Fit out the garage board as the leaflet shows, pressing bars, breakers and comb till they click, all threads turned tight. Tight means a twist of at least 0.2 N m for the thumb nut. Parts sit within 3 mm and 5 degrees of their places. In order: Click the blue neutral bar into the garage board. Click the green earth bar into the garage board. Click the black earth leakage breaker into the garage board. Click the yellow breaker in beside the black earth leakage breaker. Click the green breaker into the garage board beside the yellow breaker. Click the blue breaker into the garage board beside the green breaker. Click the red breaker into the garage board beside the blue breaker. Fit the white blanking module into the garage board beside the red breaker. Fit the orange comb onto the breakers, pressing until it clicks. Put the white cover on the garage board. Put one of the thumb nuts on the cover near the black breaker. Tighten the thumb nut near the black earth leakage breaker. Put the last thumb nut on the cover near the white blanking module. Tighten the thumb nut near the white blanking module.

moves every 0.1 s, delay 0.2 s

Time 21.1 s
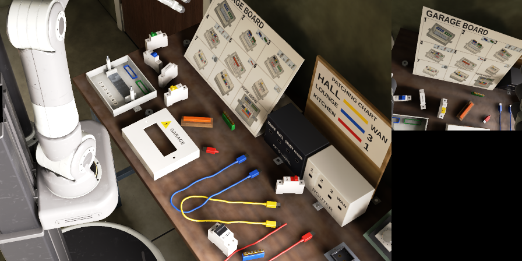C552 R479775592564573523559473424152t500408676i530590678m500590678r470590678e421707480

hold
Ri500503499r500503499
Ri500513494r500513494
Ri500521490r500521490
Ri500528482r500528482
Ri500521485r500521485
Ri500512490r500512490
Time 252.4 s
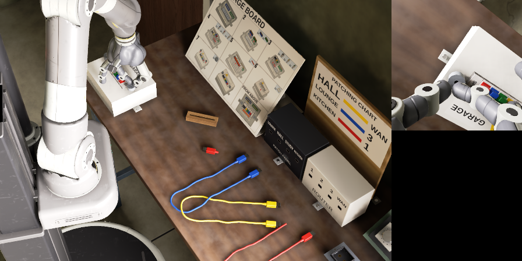C552 R450852576500600500411500545000t500481672i530584680m500504673r470583680e433713507

R500500500500449500500t500539477i500508496m500449456r500507496
R500501500500453500500t500531482i500495502m500462468r500495502
R501507500500471500500t500524486i500491504m500468475r500491504
R500511500500494500500t500519490i500491504m500474482r500491504
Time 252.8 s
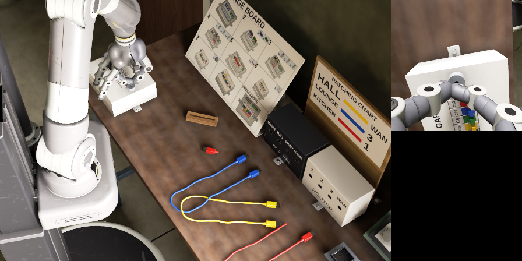C552 R450852576500600500409500459000t500484671i530602673m500500671r470602673e436714506

R499508500500521500500t500513493i500491504m500481488r500491504
R500503500500542500500t500507496i500491503m500488494r500491503
R500503499500551500500t500521488i500495502m500471479r500495502
R500503499500553500500t500531481i500501500m500460466r500501500
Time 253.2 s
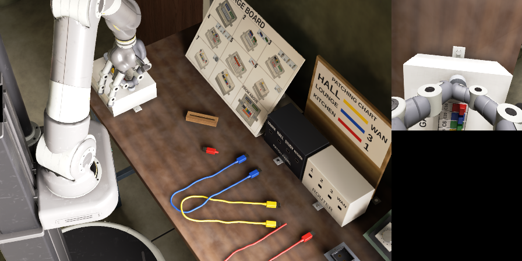C552 R450854576500600500415500448000t500484671i530592677m500501670r470592677e437714508

R500503499500552500500t500533482i500505498m500459467r500505499e490500505
R500503499500552500500i500505498r500505498
R499503498500552501500t500533482i500504498m500458467r500504498
R499503498500552501500
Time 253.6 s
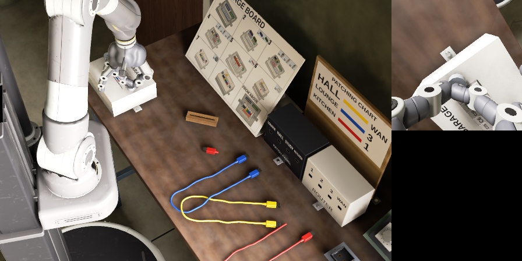C552 R450855576500600500403500523000t500484670i530590678m500500670r470590678e433714509

R499503499499552500500
R499503499499552500500t500534481i500501500m500457466
R499504499500552501500e489502505
R498504500500552500500m500456465
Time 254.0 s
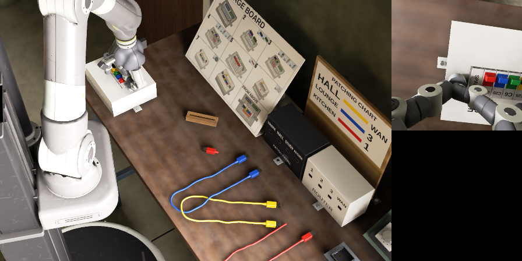C552 R450854576500600500448500586000t500485671i530593676m500500670r470594676e430714510

R498504500500552500500
R498504500500552500500
R499504501500552500500t500535481m500456465
R499504501500552500500
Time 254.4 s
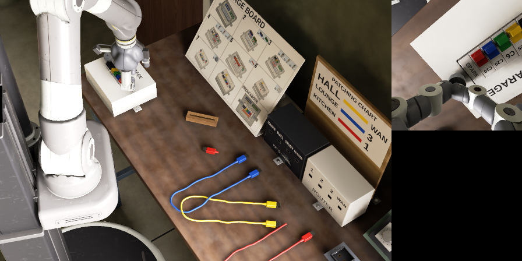C552 R450854575500600500524500597000t500484672i530594676m500500671r470594676e426714511

R499504501501552500500
R499504502501552500500t500536480e487503506
R499504502500552500500m500455464
R500505502500552499500
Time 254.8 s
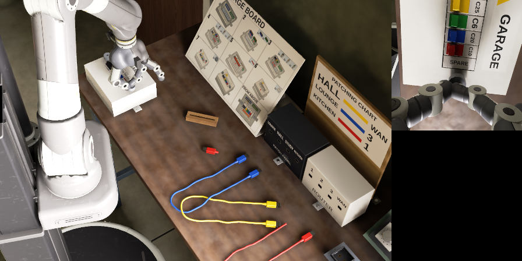C552 R450854575500600500586500551000t500485672i530594677m500500671r470594676e422715512

R501505502500552499500m500455463
R501505501500552500500
R501505501500552500500
R501505501500551499500e481506509
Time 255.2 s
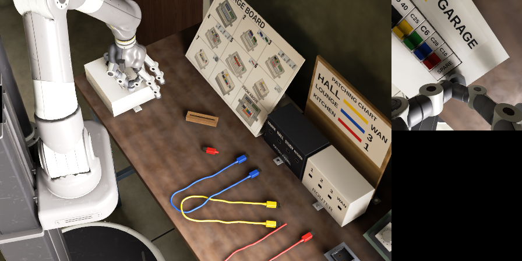C552 R450854575500600500597500474000t500485673i530594677m500500672r470594676e416716514

R501505501500552499500
R501505501500551499500
R502505500499547500500t500535479
R502505500499544500500e492505507
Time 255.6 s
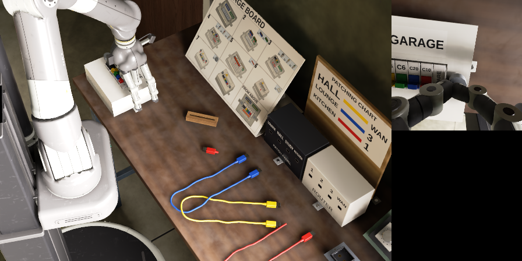C552 R450854576500600500558501419000t500485673i530594677m500501672r470594676e410717516

R501501500500533500500e502499499
R501493500500515500500e509494492
R501490499e509494490
R500493499500501500500m500454462r500501500e504497494
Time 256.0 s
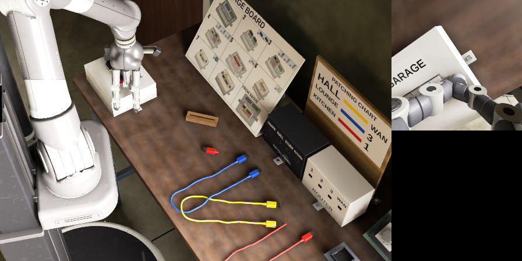C552 R450854576500600500493500400000t500485673i530594677m500501672r470594676e406718517

R500498500e500499499
Re500500501
hold
R500500500500490500500
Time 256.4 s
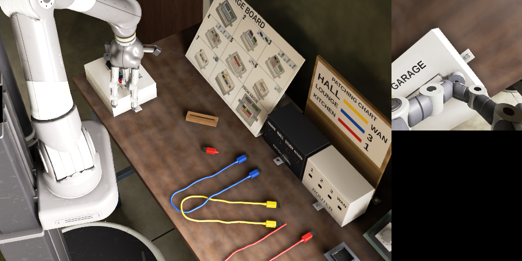C552 R450851576500600500485500401000t500485673i530594677m500501673r470595676e409716514

R500500500500469500500
R500500500500454500500t500531482i500494502m500459467r500493503
R500500500500450500500t500526486i500491503m500465474r500491504
R500500500500449500500t500521489i500491503m500471481r500491503
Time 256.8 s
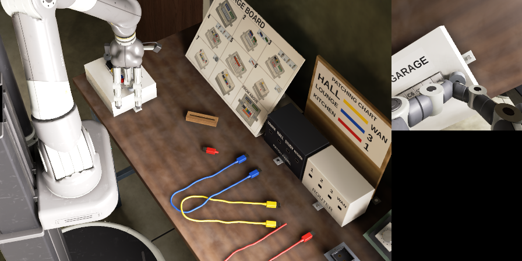C552 R450851576500600500508500400000t500485673i530594677m500501673r470595676e411716514

R500500500500449500500t500515493i500491503m500478487r500491503
R500500499500450500500t500509495i500491503m500486492r500492503
R500500499500450500500t500504498i500491503m500495497r500491503
R500500500500449500500t500498500i500492502m500503501r500493502
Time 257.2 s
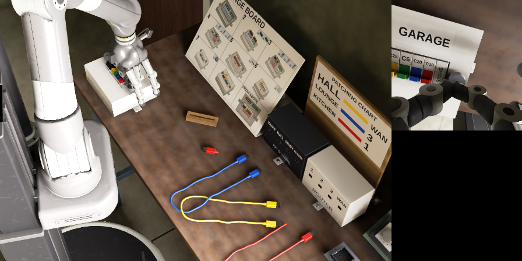C552 R450851576500600500576500435000t500484673i530585680m500501673r470585680e417715512

R500500500500449501500t500494501i500505499m500509504r500504498
R500500500500450501500i500518494m500509504r500517494
R500501500500450500500t500502499i500526490m500498499r500525490e506499499
R500501500500449500500t500520491i500523490m500471482r500522490
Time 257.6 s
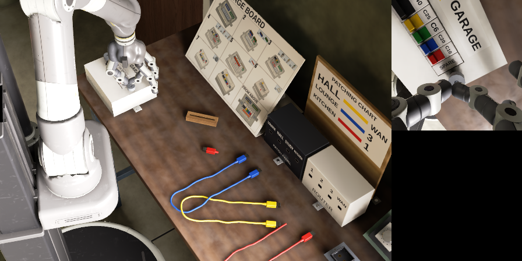C552 R450851576500600500600500499000t500482673i530576682m500503674r470577682e422714510

R500500500500449500500t500535481i500512494m500452462r500512494
R501500499500449500500t500535479i500501499m500456461r500501499
R500500499500449500500t500529482i500491504m500462468r500491504
R500500500500450500500t500523486m500468475r500491504
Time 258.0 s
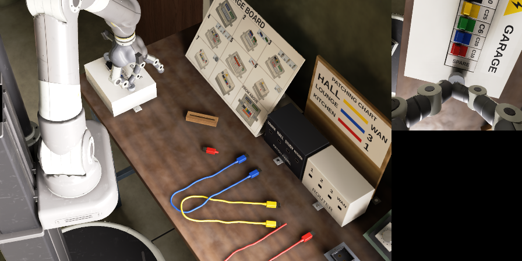C552 R450852576500600500571500570000t500484672i530602673m500501673r470601673e425713509

R500500500500450500500t500517490i500491504m500474482r500491504
R500500500500449501500t500511494i500491504m500481488r500491504e505500499
R500500500500449500500t500506496i500491504m500489493r500491503
R500501500500449500500t500501499i500491503m500498498r500491503
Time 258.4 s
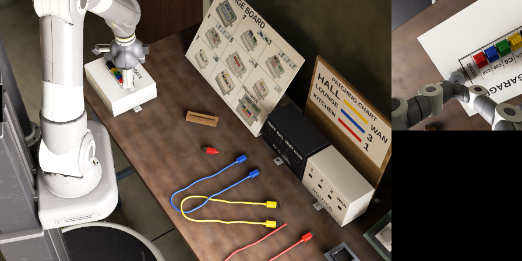C552 R450852576500600500491500600000t500485671i530595676m500501672r470595676e429713508

R500501499500449500500t500495501i500491503m500506503r500491503
R501500500500450500500t500491503i500497501m500512506r500498501
R500500500500450500500i500511496m500510505r500511497
R500500500500449500500t500509497i500520492m500487493r500520492
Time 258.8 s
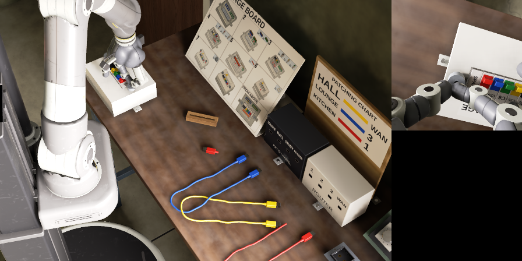C552 R450852576500600500422500563000t500482672i530584680m500503672r470584679e432713508

R500500500500449500500t500528486i500519492m500460472r500519492
R500500500500450500500t500540477i500509496m500449456r500508496e504501499
R500500500500449500500t500531481i500496502m500461466r500497502
R500503500500459500500t500525486i500491504m500467474r500491504
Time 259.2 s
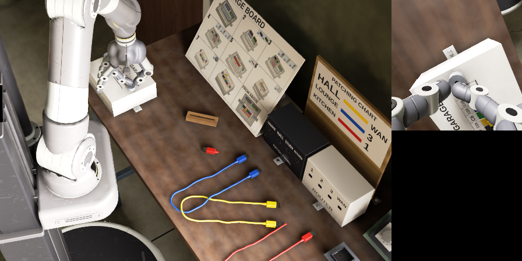C552 R450852576500600500401500489000t500483672i530599674m500500672r470599674e436714507

R500509499500480500500t500519490i500491504m500473481r500491504
R500511500500505500500t500514493i500491504m500480487r500491504
R500506500500532500500t500508496i500491504m500487492r500491503
R500504500500548500500t500520489i500494502m500472480r500494502
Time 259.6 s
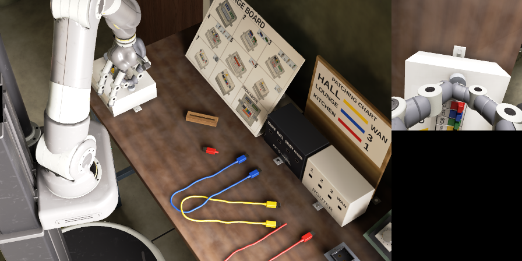C552 R450854576500600500423500437000t500484671i530595676m500501671r470594676e438714507

R500503500500553500500t500531481i500500499m500460466r500501500
R500503499500554500500t500532481i500504498m500459466r500505498
R500503498500554500500t500532482i500506498m500458467r500506498e489500505
R500503498500553500500t500532482i500505498
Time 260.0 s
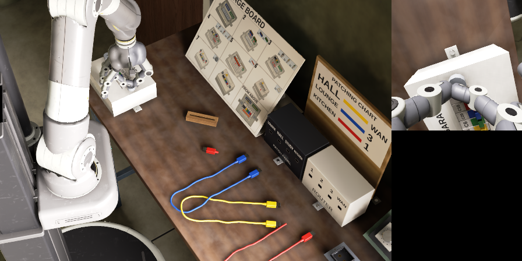C552 R450855576500600500400500493000t500484670i530587679m500501670r470587679e436714509

R499503498500553501500t500532482m500457466
R499503499500554501500t500533482m500457466
R499503499499554501500
R498503499499553500500t500534481i500501500m500456465r500501500
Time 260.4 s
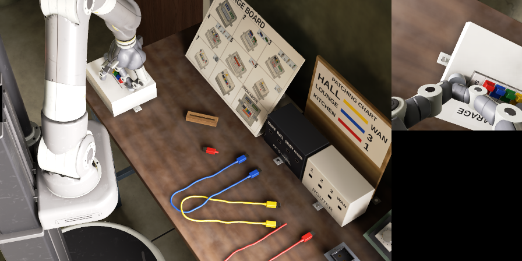C552 R450855576500600501426500568000t500485671i530593677m500500671r470594677e431714510

R498504499500553500500
R498504499500554501500e488502505
R497504500500554501500
R497501500500543500500t500535481m500455464
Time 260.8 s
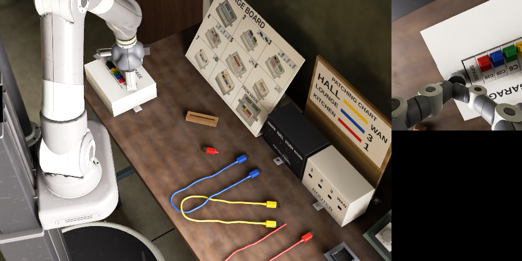C552 R451854576501600500488500599000t500485671i530594676m500500671r470594677e428714511

R498493500500521500500
R499489500500506500500m500454463
Rm500454462
R500498500t500534479m500453461
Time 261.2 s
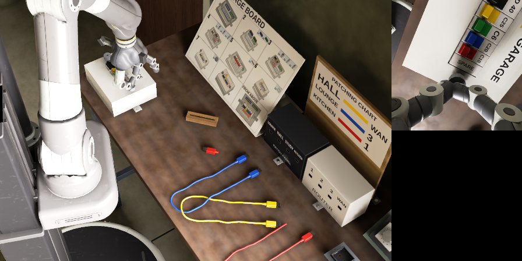C552 R450853576500600500554500584000t500486672i530595676m500501673r470595677e424714511

hold
hold
R500499500t500533480i500502499m500456464r500502499
Rt500518490i500512494m500476483r500512494
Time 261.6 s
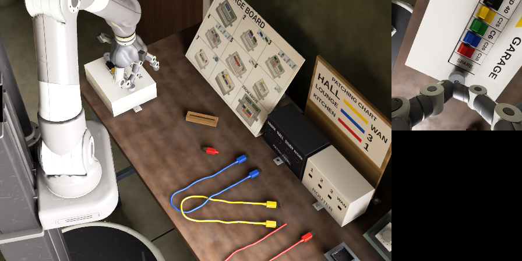C552 R450851576500600500555500583000t500486673i530595676m500501673r470595677e424714509

R500501500t500496500i500517491m500508501r500521487
R500503500t500484503i500521487m500526505r500520487
R500504500t500484503i500516489m500526506r500515489
R500504500t500487502i500514489m500521504r500513490
R500508499t500494501i500510492m500509501
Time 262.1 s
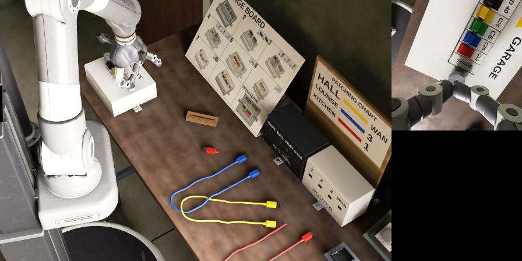C552 R450852576500600500555500583002t500482673i530610669m500508674r470612667e424714510

R500512499i500506495m500502500
R500509500
R500503500t500501500
Rm500499500
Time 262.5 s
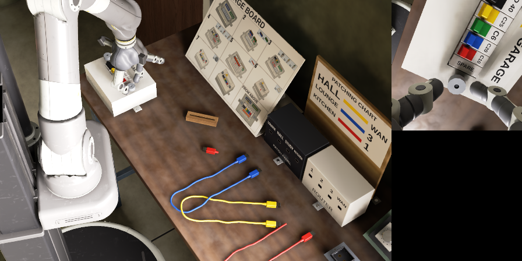C552 R450855576500600500555500583034t500470675i530624657m500528678r470625657e424715512

hold
Rt500503500m500496500
Rt500510500m500490500
Rt500507499i500498501m500489497r500498501
Rt500502500i500500499m500497500r500499500
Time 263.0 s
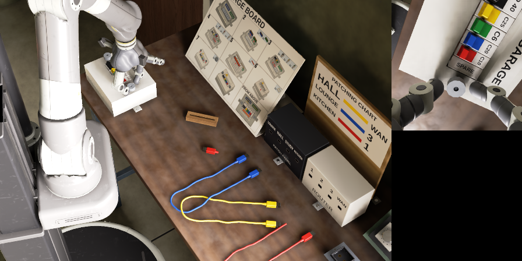C552 R450856576500600500555500583032t500471675i530625657m500526678r470625657e424715513

Rt500505498i500499500m500491497r500499500
Rt500517494i500496504m500474489r500496504
Rt500528488i500495504m500459478r500495504
Rt500530486i500492506m500456475r500492506
